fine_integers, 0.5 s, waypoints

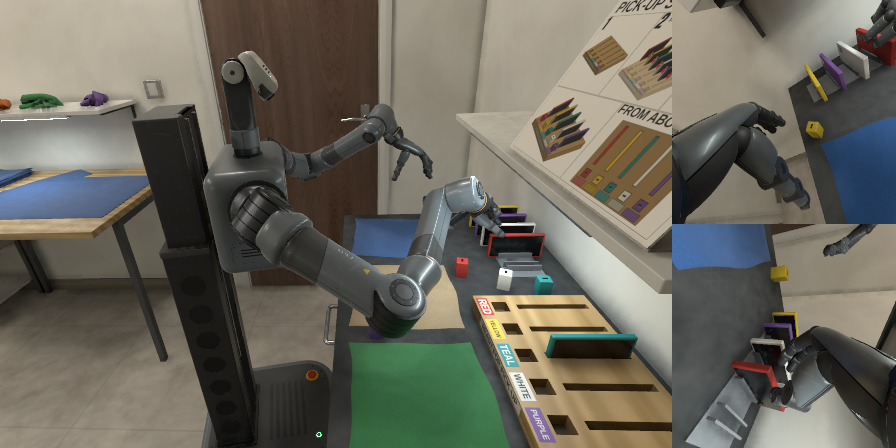R 683 -55 894, 70 -13 -70, 20 98 1, 35, tips 17 21 123, 26 73 125, 6 72 125, -13 40 67. L 549 258 952, 0 0 -100, -100 0 0, 96, tips 17 13 122, 29 -106 123, 6 -107 125, -18 -107 121. Base. Camera 140 -881 1379, 11 89 -45, 99 -15 -5
68294,-5521,89441,2427,23392,-858,3470,1679,2127,12324,2585,7259,12500,560,7235,12464,-1309,4008,6658,54864,25791,95182,22215,-22200,-6,9600,1686,1262,12197,2906,-10596,12350,560,-10688,12460,-1799,-10703,12099,0,0,0

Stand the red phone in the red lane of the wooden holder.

72232,-6375,85634,2428,23390,-858,3482,1680,2060,12322,2566,7194,12500,560,7166,12463,-1313,4007,6668,54864,25779,95189,22216,-22201,-5,9600,1683,1261,12197,2906,-10595,12350,560,-10686,12460,-1799,-10704,12098,-2,0,-3
